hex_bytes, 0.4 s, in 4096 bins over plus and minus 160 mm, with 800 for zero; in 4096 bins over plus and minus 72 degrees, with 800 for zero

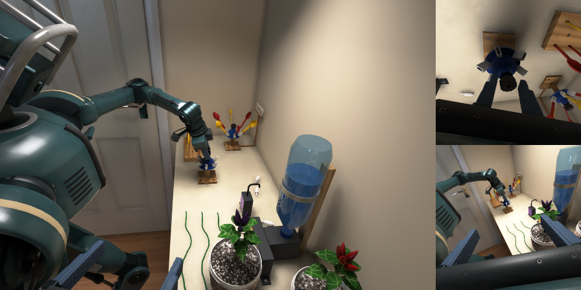R -104 301 179, 21 24 95, 98 -2 -21, 110. L -24 487 741, 28 92 27, -5 -27 96, 38. Base. Camera 619, 2 52 85, 100 -4 0

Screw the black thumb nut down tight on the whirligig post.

8008008008008008000008007F98098729712CFA89800800800
